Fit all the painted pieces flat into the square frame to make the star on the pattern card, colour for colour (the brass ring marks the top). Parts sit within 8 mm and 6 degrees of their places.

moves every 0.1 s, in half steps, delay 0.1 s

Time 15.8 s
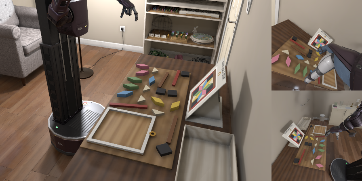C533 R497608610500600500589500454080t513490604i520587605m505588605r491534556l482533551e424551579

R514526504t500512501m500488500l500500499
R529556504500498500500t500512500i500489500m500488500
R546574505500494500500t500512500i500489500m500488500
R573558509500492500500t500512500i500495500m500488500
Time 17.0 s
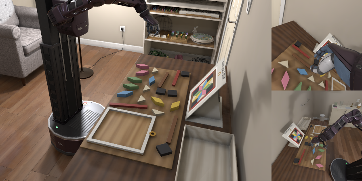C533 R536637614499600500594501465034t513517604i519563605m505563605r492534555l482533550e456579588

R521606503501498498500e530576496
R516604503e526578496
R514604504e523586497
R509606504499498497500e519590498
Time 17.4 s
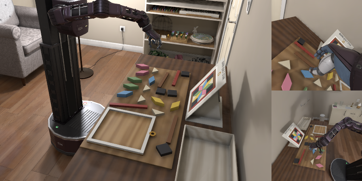C533 R540659614499600500594501466037t513514604i519565605m505564605r492534556l482533550e462595588

R507606503e512598497
R505606502
R504604502
R501590503e496604505
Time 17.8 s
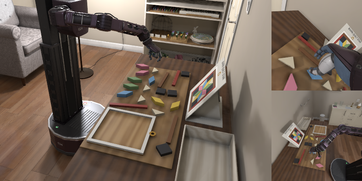C533 R541681614500600500594500467037t513514604i519565605m505564605r492534556l482533550e464613589

R501572503e489600504
R499550497e489572504
R500528500e495534506
R497514501
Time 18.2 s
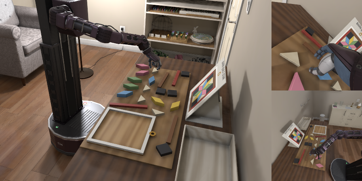C533 R541692614500600500594500467037t513514604i519565605m505564605r492534556l482533550e462628590

hold
R499500502500500500500
hold
R499498502
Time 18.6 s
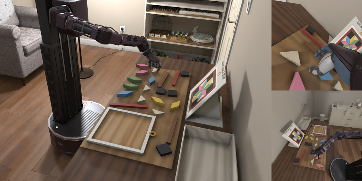C533 R541693614500600500594500467037t513514604i519565605m505564605r492534556l482533550e462629590

B503501500
B514504500
B528508501
B541512502
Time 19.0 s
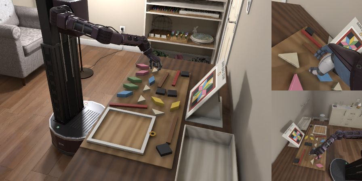C533 R544692614501600500594499467037t513514604i519565605m505564605r492534556l482533550e465629589

B549514502
B554515501
B552515501
B547514501
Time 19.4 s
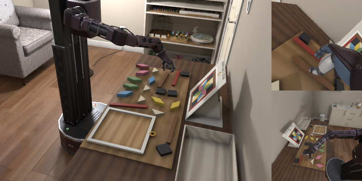C533 R567693610500600500595500467037t513514604i519565605m505564605r492534556l482533550e485629585

B536511501
B525507501
hold
hold
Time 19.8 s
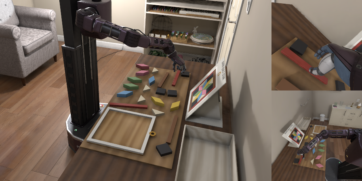C533 R582693608500600500595500468037t513514604i519565605m505564605r491534556l482533550e502628582

hold
hold
hold
hold
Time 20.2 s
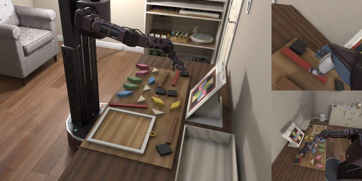C533 R581692608500600500595500468037t513514604i519565605m505564605r492534556l482533550e502629583

hold
hold
hold
hold
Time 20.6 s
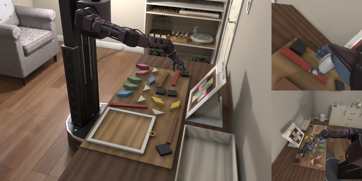C533 R581692607500600500595500468037t513514604i519565605m505564605r492534556l482533550e502629582

R499500502
R497504503
R497508503
R497512501e494514499
R497512501e497518503
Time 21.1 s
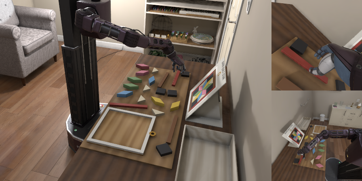C533 R581694608500600500595500468037t513514604i519565605m505564605r492534556l482533550e502629583

R496510500e496516500
R497510501e494512499
R497512501e497514503
R499510502e498516505
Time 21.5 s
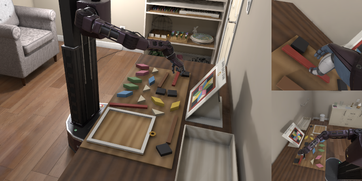C533 R580697607500600500595500468037t513514604i519565605m505564605r492534556l482533550e501633583

R499510502
R498512504
R499510502
R497512501
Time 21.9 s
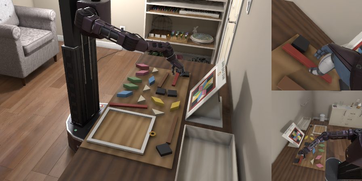C533 R580699608500600500595500468037t513514604i519565605m505564605r492534556l482533550e501635584

R497512501e496516505
R499512502e495520506
R499510502e496516505
R499510502e496514505
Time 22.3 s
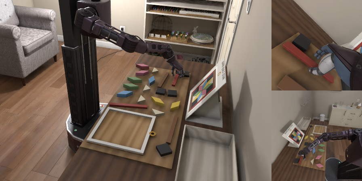C533 R580702608500600500595500468037t513514604i519565605m505564605r491534556l482533550e500639585

R499508502e496512505
hold
R499504502
R499502502
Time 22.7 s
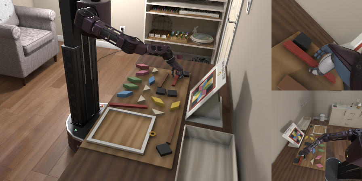C533 R580703608500600500595500468037t513514604i519565605m505564605r491534556l482533550e499640586

R499502502
R499502502
R497502501
R497502501
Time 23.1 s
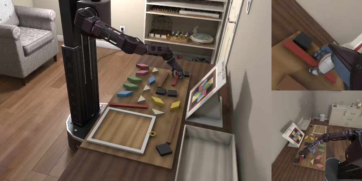C533 R580704608500600500595500468037t513514604i519565605m505564605r492534556l482533550e499641586

R499502502
R499502502
R499502502
R499502502
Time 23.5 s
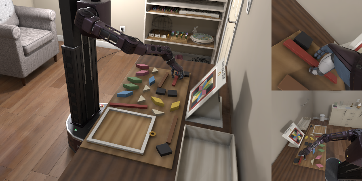C533 R580704608500600500595500468037t513514604i519565605m505564605r492534556l482533550e499641586

R499504502
Ri501500500
R499498502
hold
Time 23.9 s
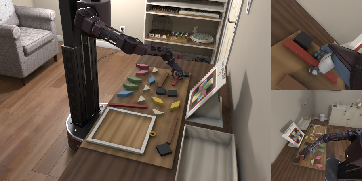C533 R580705608500600500595500468037t513514604i520565605m505564605r492534556l482533550e499641587

hold
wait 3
R497498501
R497496503t500505500i500495500m500495500
hold
